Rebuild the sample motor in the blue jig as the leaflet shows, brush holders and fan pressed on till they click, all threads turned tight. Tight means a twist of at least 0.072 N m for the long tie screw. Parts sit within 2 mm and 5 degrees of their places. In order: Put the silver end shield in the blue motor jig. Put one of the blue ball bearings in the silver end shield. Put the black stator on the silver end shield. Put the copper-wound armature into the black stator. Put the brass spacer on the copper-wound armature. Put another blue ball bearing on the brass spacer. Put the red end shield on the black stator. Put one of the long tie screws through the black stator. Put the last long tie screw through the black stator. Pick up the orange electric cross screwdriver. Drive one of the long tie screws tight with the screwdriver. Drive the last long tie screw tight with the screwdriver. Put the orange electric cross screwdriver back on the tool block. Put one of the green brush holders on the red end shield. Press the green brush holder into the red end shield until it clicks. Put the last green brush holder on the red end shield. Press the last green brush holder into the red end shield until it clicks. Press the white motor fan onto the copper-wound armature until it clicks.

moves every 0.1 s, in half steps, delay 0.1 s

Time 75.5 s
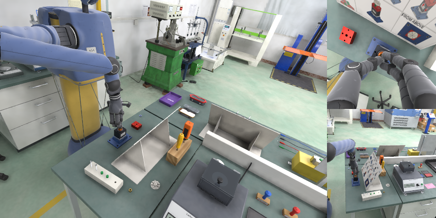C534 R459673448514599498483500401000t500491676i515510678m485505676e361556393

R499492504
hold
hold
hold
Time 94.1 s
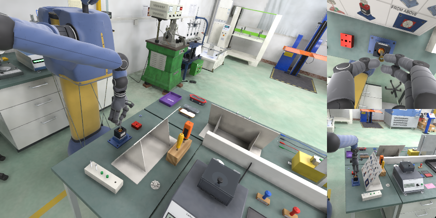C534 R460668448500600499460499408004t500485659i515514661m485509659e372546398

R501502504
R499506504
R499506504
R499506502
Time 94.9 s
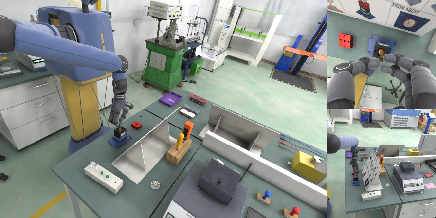C534 R460672448500600500460500408004t500485659i515514661m485509659e373548397

R499514502
R499516502500500500500e503508499
R499522502
R501526504
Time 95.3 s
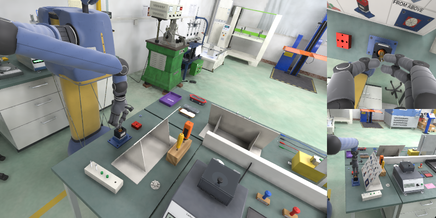C534 R459676448500600500460500408004t500485659i515514661m485509659e374550397

R499530504
R499530504
R499518504
hold
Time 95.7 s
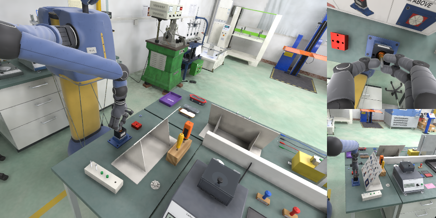C534 R460682448500600500460500408004t500485659i515514661m485509659e376554397

hold
hold
hold
R499498502t500502499i500497498
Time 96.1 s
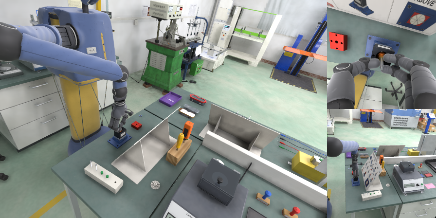C534 R459683448500600500460500408004t500485659i515514661m485509659e376554397

R499500502t500501500i500499500
Rt500499500i500501500m500501500
Rt500498500i500502500m500503500
Rt500496500i500504500m500504500
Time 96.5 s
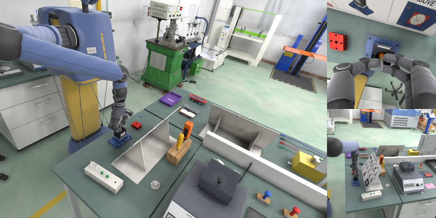C534 R459683448500600500460500408005t500485659i515514661m485509659e376554396

Rt500495500i500505500m500506500
Rm500507500
Rt500498499i500502499
hold
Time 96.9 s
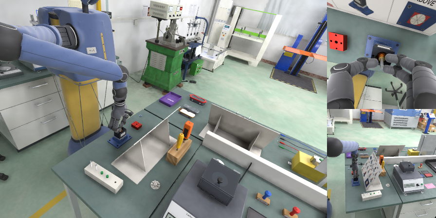C534 R459683448500600500460500408015t500480659i515519661m485516659e376554396

Rm500502501
hold
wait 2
R499478502t500495500i500505500m500506500
R499458502
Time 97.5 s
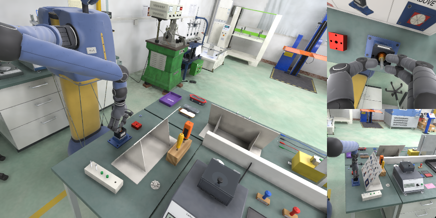C534 R459683448500600500460500408017t500479658i515519660m485518660e376554396

R501436504e484466505
R503428511t500499500e486462506
R512436548499498491500e496470507
R522458591499498483500e516482509
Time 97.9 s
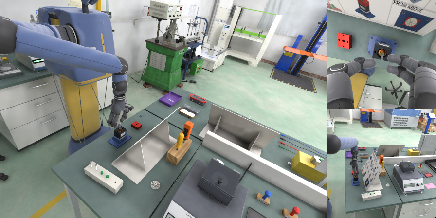C534 R460672449500600500460500408027t500475658i515524660m485524660e373547398

R527486620499498477500e544498514
R533508628497498476500e565510512
R533526630498498474500e583522517
R531536629500500475500e595530524
